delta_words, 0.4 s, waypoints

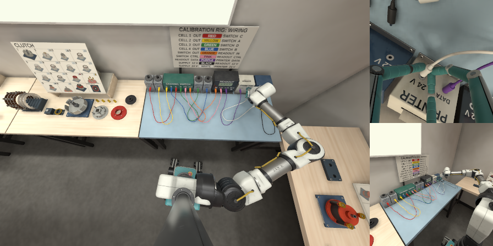R 512 863 594, 12 84 53, -99 10 7, 6, tips 0 -18 198, 2 4 197, -5 3 198. Base. Camera 916, -1 93 36, 100 1 0

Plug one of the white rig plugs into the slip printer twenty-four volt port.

R left 1 down 6 away 1 ccw 5 open 21t500522493i474482485m529483484 B500500500
